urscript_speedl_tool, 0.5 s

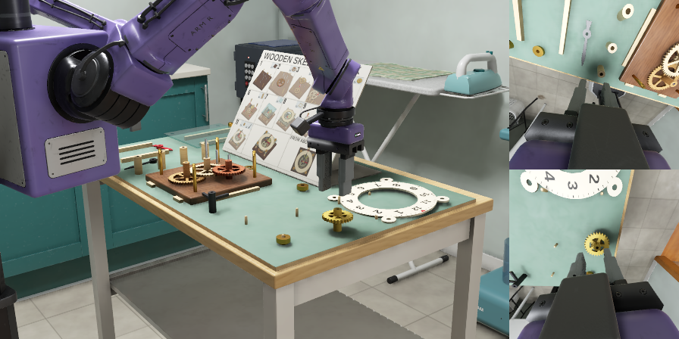R 142 403 1171, 0 100 0, 75 0 -67, 36. L -315 369 1574, 0 100 0, 69 0 -73, 30. Base. Camera 501, -1 30 95, 100 2 0

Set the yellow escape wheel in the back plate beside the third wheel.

speedl(in_tool([-0.002, 0.001, 0.003, 0.00, 0.00, 0.00]), a=5) # right
rq_move(158) # right
speedl(in_tool([0.000, 0.000, 0.000, 0.00, 0.00, 0.00]), a=5) # left
rq_move(174) # left
set_base([0.000, 0.000, 0.000])
